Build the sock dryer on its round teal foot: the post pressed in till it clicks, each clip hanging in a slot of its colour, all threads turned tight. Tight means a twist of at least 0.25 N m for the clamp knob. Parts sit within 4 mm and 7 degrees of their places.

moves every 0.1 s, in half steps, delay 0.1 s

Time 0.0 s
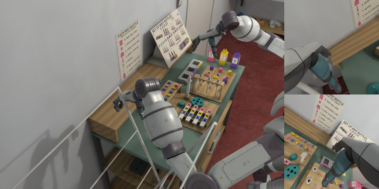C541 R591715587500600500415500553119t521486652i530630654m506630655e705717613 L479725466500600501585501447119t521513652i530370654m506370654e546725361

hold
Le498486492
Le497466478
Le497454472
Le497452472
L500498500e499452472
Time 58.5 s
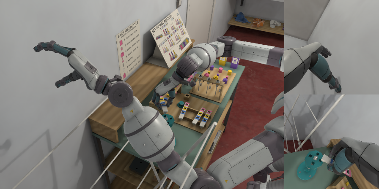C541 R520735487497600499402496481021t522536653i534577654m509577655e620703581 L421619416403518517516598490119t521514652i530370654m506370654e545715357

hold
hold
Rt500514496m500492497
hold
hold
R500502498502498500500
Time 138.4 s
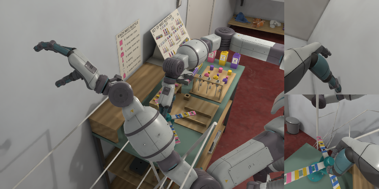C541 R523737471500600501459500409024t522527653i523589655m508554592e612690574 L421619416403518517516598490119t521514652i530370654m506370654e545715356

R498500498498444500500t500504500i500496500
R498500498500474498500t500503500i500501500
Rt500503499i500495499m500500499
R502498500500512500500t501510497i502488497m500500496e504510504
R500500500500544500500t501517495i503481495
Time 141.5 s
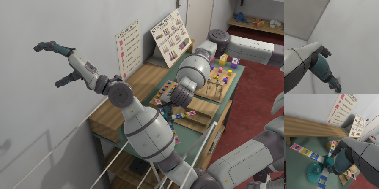C541 R524738471499600500477500597016t521532653i523581654m509556579e593673539 L421619416403518517516598490119t521514652i530370654m506370654e545715356

R500500504500512498500t500501500i500499500
R498500504500502498500t500499500i500501500
R498500502500482498500
R500498502498444500500i500501500
R500496502498408500500t501501500i500502500e538468580
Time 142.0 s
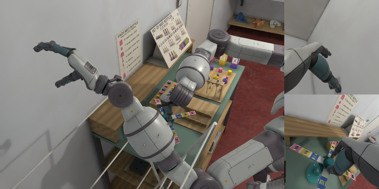C541 R523738472500600501472499596020t521529653i523582654m509556579e593673539 L421619416403518517516598490119t521514652i530370654m506370654e545715356

R500496504498390498500t500498500i499505500e549466595
R502498502498386498500t500498499
R500500500496388500500i500502500e559502601
R500504500496390500500i500501500m500499502
R498500500496398500500m500499507e554518581
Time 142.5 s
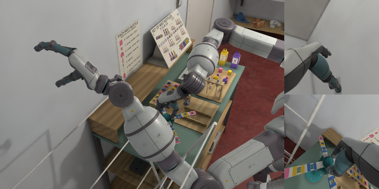C541 R523737472500600502404500529024t521527653i522587654m509555579e605668561 L421619416403518517516598490119t521514652i530370654m506370654e545715356

R500500498494408498500t500501501i500501500m500500507e547502562
R500498498494416500500m500500508
R500496498496424500500i500501500m500500503e524512531
R498500498496430500500m500500503
R498496498496432500500m500500503
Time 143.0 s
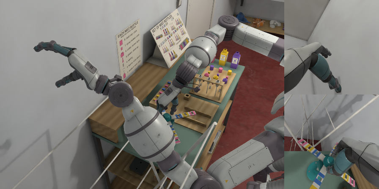C541 R523737472500600502412501453024t521527653i522589655m509554588e614670575 L421619416403518517516598490119t521514652i530370654m506370654e545715356

R498502500496432500500
R498500498496432500500m500500503
R498502496496434498500e483590485
R498500498498430498500t500504500i500498500e476614469
R498504498498420498500t500506500i500494500
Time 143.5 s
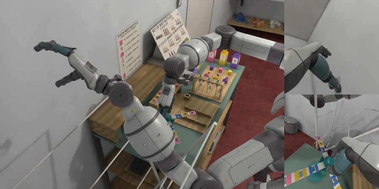C541 R523737472500600501450501413024t521527653i522589655m509554592e613685575 L421619416403518517516598490119t521514652i530370654m506370654e545715356

R498500498498426500500i501491500
R500500496498454500500t500505500i500501500
R500498498500480500500t500502499i500498499
R500498500500498498500t501509498i501491498m500500498e498510494
R500500500500522498500t501515496i502484497m500499496e509510510
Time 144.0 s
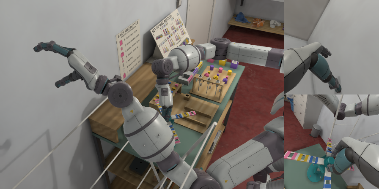C541 R523738471499600500498500400016t522533653i523585654m509554593e607698566 L421619416403518517516598490119t521514652i530370654m506370654e545715356

R500500500500552500500t502518495i503482495
R500498502502574500500t502518495m500500496
R500498502500578502500t502519495i502483496m500500496
R500498502500574502500i502483496m500500496e526458537
R500498502500572502500m500500496e519436527
